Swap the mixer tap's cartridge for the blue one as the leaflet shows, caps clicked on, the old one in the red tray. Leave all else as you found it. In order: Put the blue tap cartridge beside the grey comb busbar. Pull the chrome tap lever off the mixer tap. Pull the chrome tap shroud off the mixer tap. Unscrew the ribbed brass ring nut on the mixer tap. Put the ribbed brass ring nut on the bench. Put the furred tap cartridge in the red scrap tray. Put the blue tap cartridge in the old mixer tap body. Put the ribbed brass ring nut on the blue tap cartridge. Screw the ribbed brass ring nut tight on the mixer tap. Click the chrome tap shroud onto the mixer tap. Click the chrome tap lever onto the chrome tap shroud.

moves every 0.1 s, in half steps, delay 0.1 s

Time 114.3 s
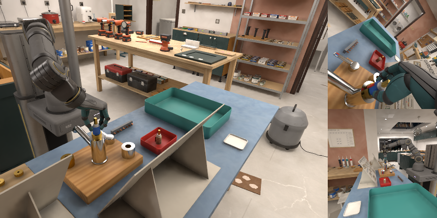C528 R447595391502600496582501557017t512524604i521553605m505554605e388534442

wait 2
R500500500
hold
R500502500
R500506500t504518495i497490497
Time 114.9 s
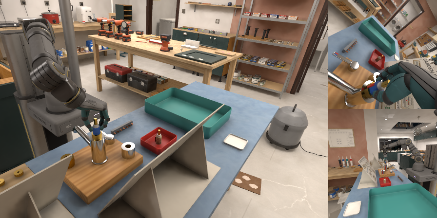C528 R447596391502600496583501555017t512524604i521553605m505554605e388533442

R500508500
R500510500
R500510500
R502510501
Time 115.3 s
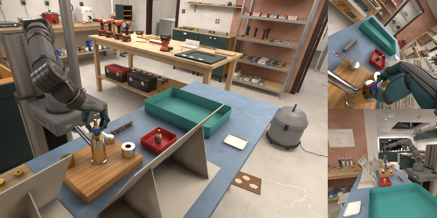C528 R447597391502600496583501555017t513524605i520554605m505554605e388534442

R502510501
R500510500
R500500500
hold
